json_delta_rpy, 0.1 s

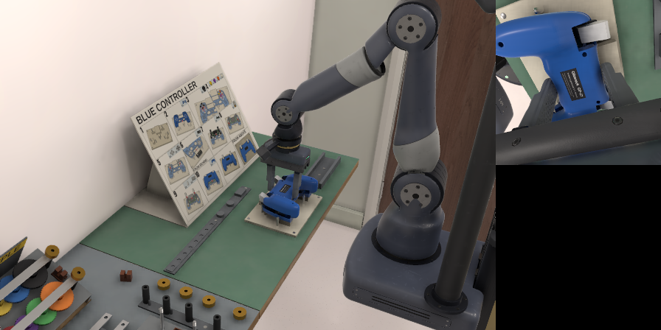R 375 28 62, -1 0 -100, 100 0 -1, 55. Base. Camera -60 1180 858, 36 -78 -51, -90 -44 4

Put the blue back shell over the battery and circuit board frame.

{"arm": {"position": {"x": 0.9, "y": 0.6, "z": -3.0}, "grip": 0.47}}
